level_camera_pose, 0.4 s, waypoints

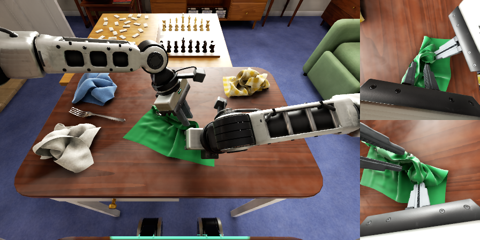R 50 437 226, -21 91 37, 98 19 8, 2. L 21 401 292, 40 90 -15, -34 0 -94, 20. Base. Head 0 54. Camera 1260, 0 81 58, 100 0 0
R512609307479591537598519508002 L505600323540590485466500406020 B500500500 E500500

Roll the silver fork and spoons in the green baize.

R512609307479591537598519508003 L494591324540591485466500406020 E501501
